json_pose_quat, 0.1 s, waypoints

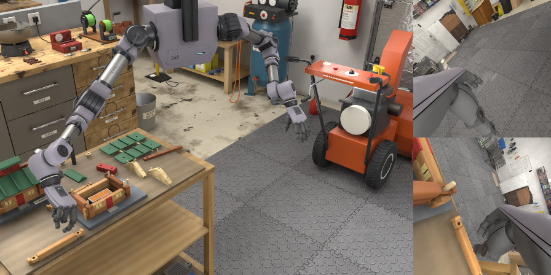R 550 -668 825, 28 -33 -90, 76 65 0, 21, tips 15 29 125, 22 65 125, 5 65 125, -11 40 66, -27 38 60. L 303 443 778, 0 0 -100, -100 0 0, 96, tips 15 12 123, 26 -105 124, 5 -106 125, -16 -106 122, -40 -102 103. Base. Camera 1709 -684 1755, -79 37 -49, 43 90 -1
{"right": {"position": [0.550, -0.668, 0.825], "rotation": [0.203, 0.405, 0.886, -0.095], "gripper": 0.021, "thumb": [0.015, 0.029, 0.125], "index": [0.022, 0.065, 0.125], "middle": [0.005, 0.065, 0.125], "ring": [-0.011, 0.040, 0.066], "little": [-0.027, 0.038, 0.060]}, "left": {"position": [0.303, 0.443, 0.778], "rotation": [0.001, -0.707, 0.707, -0.001], "gripper": 0.096, "thumb": [0.015, 0.012, 0.123], "index": [0.026, -0.105, 0.124], "middle": [0.005, -0.106, 0.125], "ring": [-0.016, -0.106, 0.122], "little": [-0.040, -0.102, 0.103]}, "base": [0.000, 0.000, 0.000]}

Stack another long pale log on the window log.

{"right": {"position": [0.562, -0.680, 0.808], "rotation": [0.201, 0.526, 0.816, -0.129], "thumb": [0.015, 0.028, 0.125], "middle": [0.005, 0.065, 0.126], "little": [-0.027, 0.037, 0.059]}, "base": [0.001, -0.001, 0.000]}
